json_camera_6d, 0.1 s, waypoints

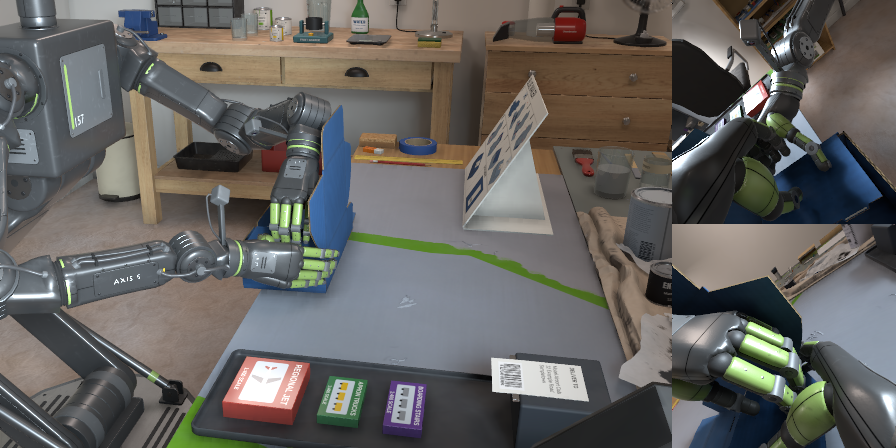R -66 43 1264, 31 -8 95, 93 22 -28, 96, tips 19 -19 119, 21 114 119, 4 112 122, -12 109 121, -29 106 101. L -86 20 1257, 0 92 38, 22 -38 90, 41, tips 15 -20 124, 21 -75 125, 4 -76 125, -13 -77 122, -28 -79 109. Base. Camera 1324, 0 -92 -38
{"right": {"position": [-0.066, 0.043, 1.264], "rotation": [0.182, -0.973, -0.144, 0.934, 0.217, -0.284], "gripper": 0.096, "thumb": [0.019, -0.019, 0.119], "index": [0.021, 0.114, 0.119], "middle": [0.004, 0.112, 0.122], "ring": [-0.012, 0.109, 0.121], "little": [-0.029, 0.106, 0.101]}, "left": {"position": [-0.086, 0.020, 1.257], "rotation": [-0.976, -0.086, 0.201, 0.218, -0.375, 0.901], "gripper": 0.041, "thumb": [0.015, -0.020, 0.124], "index": [0.021, -0.075, 0.125], "middle": [0.004, -0.076, 0.125], "ring": [-0.013, -0.077, 0.122], "little": [-0.028, -0.079, 0.109]}, "base": [0.000, 0.000, 0.000]}

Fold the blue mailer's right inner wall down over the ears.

{"right": {"position": [-0.066, 0.045, 1.264], "rotation": [0.177, -0.975, -0.135, 0.936, 0.209, -0.284], "gripper": 0.096, "thumb": [0.015, -0.017, 0.120], "index": [0.021, 0.113, 0.120], "middle": [0.004, 0.112, 0.122], "ring": [-0.012, 0.108, 0.121], "little": [-0.028, 0.107, 0.101]}, "left": {"position": [-0.085, 0.021, 1.258], "rotation": [-0.979, -0.075, 0.188, 0.202, -0.375, 0.905], "gripper": 0.044, "thumb": [0.015, -0.018, 0.124], "index": [0.021, -0.076, 0.125], "middle": [0.004, -0.077, 0.125], "ring": [-0.013, -0.077, 0.122], "little": [-0.028, -0.080, 0.109]}, "base": [0.000, 0.000, 0.000]}
